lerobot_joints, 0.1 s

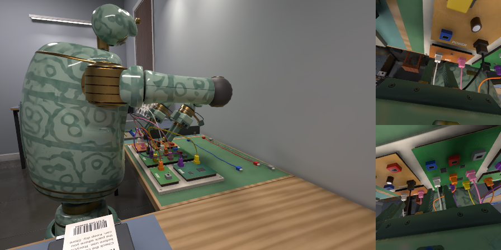R joints 100 8 -97 89 -90 106 44, 354 28 885, -60 2 -80, 1 -100 -3, 25. L joints 112 46 -114 125 -88 100 40, 289 185 883, -61 0 -80, 0 -100 -1, 25. Torso joints 234. Base. Camera 48 -824 1121, 41 89 -20, 91 -42 1
{"right_j1.pos": 99.5, "right_j2.pos": 7.7, "right_j3.pos": -97.2, "right_j4.pos": 89.3, "right_j5.pos": -89.8, "right_j6.pos": 106.2, "right_j7.pos": 44.1, "right_grip.pos": 23, "left_j1.pos": 111.9, "left_j2.pos": 46.0, "left_j3.pos": -113.7, "left_j4.pos": 125.5, "left_j5.pos": -88.5, "left_j6.pos": 99.5, "left_j7.pos": 40.4, "left_grip.pos": 23, "t1.pos": 234.2, "forward.pos": 0.0, "left.pos": 0.0, "turn_left.pos": 0.0}

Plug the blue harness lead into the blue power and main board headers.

{"right_j1.pos": 103.8, "right_j2.pos": 11.7, "right_j3.pos": -95.4, "right_j4.pos": 90.9, "right_j5.pos": -89.9, "right_j6.pos": 107.2, "right_j7.pos": 46.6, "right_grip.pos": 23, "left_j1.pos": 116.0, "left_j2.pos": 46.3, "left_j3.pos": -110.9, "left_j4.pos": 122.4, "left_j5.pos": -86.5, "left_j6.pos": 102.7, "left_j7.pos": 40.6, "left_grip.pos": 23, "t1.pos": 234.3, "forward.pos": 0.0, "left.pos": 0.0, "turn_left.pos": 0.0}
